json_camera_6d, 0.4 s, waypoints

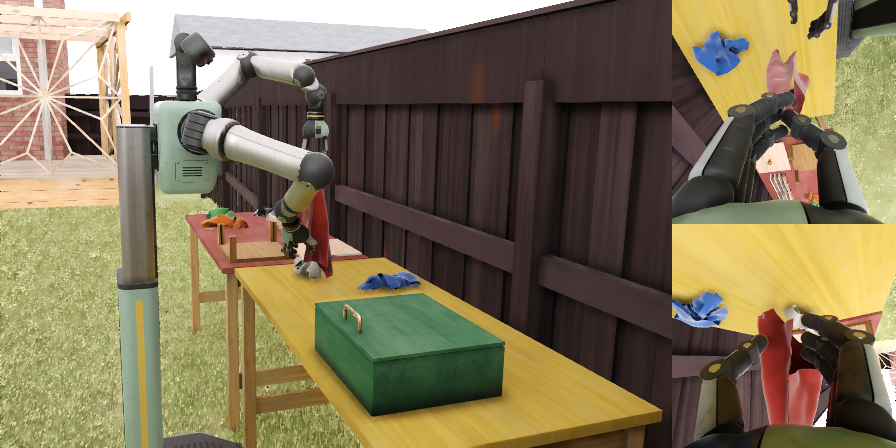R -116 91 2156, 17 57 81, -97 -3 23, 38, tips 0 -28 145, 23 28 146, 0 27 147, -23 28 147. L -73 -220 2231, -2 98 18, -100 0 -7, 0, tips 0 7 145, 23 2 145, 0 -8 149, -23 0 145. Base. Camera 634, 1 -98 -18
{"right": {"position": [-0.116, 0.091, 2.156], "rotation": [-0.153, 0.822, -0.548, -0.974, -0.031, 0.226], "gripper": 0.038, "thumb": [0.000, -0.028, 0.145], "index": [0.023, 0.028, 0.146], "middle": [0.000, 0.027, 0.147], "ring": [-0.023, 0.028, 0.147]}, "left": {"position": [-0.073, -0.220, 2.231], "rotation": [0.066, 0.181, -0.981, -0.998, -0.004, -0.068], "gripper": 0.000, "thumb": [0.000, 0.007, 0.145], "index": [0.023, 0.002, 0.145], "middle": [0.000, -0.008, 0.149], "ring": [-0.023, 0.000, 0.145]}, "base": [0.000, 0.000, 0.000]}

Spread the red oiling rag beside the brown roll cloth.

{"right": {"position": [-0.121, 0.101, 2.167], "rotation": [-0.195, 0.883, -0.427, -0.939, -0.042, 0.343], "gripper": 0.034, "thumb": [0.000, -0.026, 0.145], "index": [0.023, 0.027, 0.146], "middle": [0.000, 0.025, 0.147], "ring": [-0.023, 0.026, 0.147]}, "left": {"position": [-0.073, -0.220, 2.231], "rotation": [0.066, 0.183, -0.981, -0.998, -0.003, -0.068], "gripper": 0.000, "thumb": [0.000, 0.001, 0.142], "index": [0.023, 0.002, 0.145], "middle": [0.000, 0.002, 0.145], "ring": [-0.023, -0.001, 0.145]}, "base": [0.000, 0.000, 0.000]}
